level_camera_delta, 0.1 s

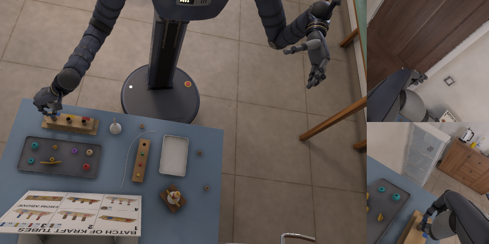R -337 1100 447, 3 98 -22, -100 4 3, 1, tips 16 34 125, 16 56 126, 7 44 65, -10 42 58, -22 41 52. L 459 659 466, -79 12 -60, -61 -5 79, 96, tips 15 12 123, 21 -106 124, 4 -106 125, -13 -107 122, -28 -104 102. Camera 1194, 16 92 37, 99 -17 0

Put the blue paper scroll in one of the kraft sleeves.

R501504502491500500499t501510497i502491497r500499500l500500500 L500500500
